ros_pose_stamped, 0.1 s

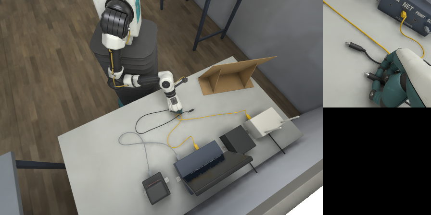R 347 -356 795, 14 7 -99, 46 -89 0, 1, tips 18 34 106, 19 56 108, 7 44 67, -9 40 59, -21 40 54. Base. Camera 277 -728 1682, -4 39 -92, 99 12 1
pose: {position: {x: 0.3466, y: -0.3556, z: 0.7954}, orientation: {x: -0.969, y: -0.236, z: -0.076, w: 0.018}}
gripper: {position: 0.0007}
thumb: {thumb_x: 0.0176, thumb_y: 0.0343, thumb_z: 0.1060}
index: {index_x: 0.0190, index_y: 0.0560, index_z: 0.1078}
middle: {middle_x: 0.0066, middle_y: 0.0440, middle_z: 0.0670}
ring: {ring_x: -0.0094, ring_y: 0.0401, ring_z: 0.0592}
little: {little_x: -0.0210, little_y: 0.0398, little_z: 0.0539}
base: {forward: 0.0000, left: 0.0000, turn_left: 0.000}

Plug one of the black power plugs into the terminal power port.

pose: {position: {x: 0.3470, y: -0.3558, z: 0.7981}, orientation: {x: -0.969, y: -0.236, z: -0.076, w: 0.017}}
gripper: {position: 0.0000}
thumb: {thumb_x: 0.0196, thumb_y: 0.0523, thumb_z: 0.0960}
index: {index_x: 0.0220, index_y: 0.0399, index_z: 0.0968}
middle: {middle_x: 0.0066, middle_y: 0.0440, middle_z: 0.0650}
ring: {ring_x: -0.0104, ring_y: 0.0411, ring_z: 0.0582}
little: {little_x: -0.0207, little_y: 0.0401, little_z: 0.0530}
base: {forward: -0.0001, left: -0.0001, turn_left: 0.000}
